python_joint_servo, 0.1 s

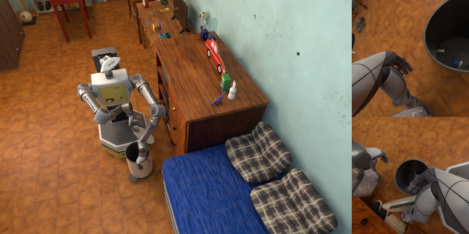R joints 102 5 -112 134 45 -77 -105, 354 161 590, 34 71 -61, 25 -70 -67, 59, tips 12 13 134, 25 88 136, 6 89 135, -11 89 131. L joints 85 33 -125 90 73 -25 -2, 639 138 413, 15 45 -88, -8 89 44, 74, tips 11 -6 134, 25 -96 135, 7 -96 136, -11 -97 132. Torso joints 417. Camera 1747 93 2315, -63 19 -76, 29 96 0
right.servo_j([1.775, 0.086, -1.950, 2.347, 0.779, -1.347, -1.828])
right.gripper.move(0.059)
right.move_thumb(0.012, 0.013, 0.134)
right.move_index(0.025, 0.088, 0.136)
right.move_middle(0.006, 0.089, 0.135)
right.move_ring(-0.011, 0.089, 0.131)
left.servo_j([1.484, 0.569, -2.183, 1.576, 1.277, -0.441, -0.040])
left.gripper.move(0.074)
left.move_thumb(0.011, -0.006, 0.134)
left.move_index(0.025, -0.096, 0.135)
left.move_middle(0.007, -0.096, 0.136)
left.move_ring(-0.011, -0.097, 0.132)
torso.move(0.417)

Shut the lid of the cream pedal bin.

left.servo_j([1.483, 0.569, -2.183, 1.576, 1.275, -0.441, -0.039])
left.move_middle(0.007, -0.095, 0.136)
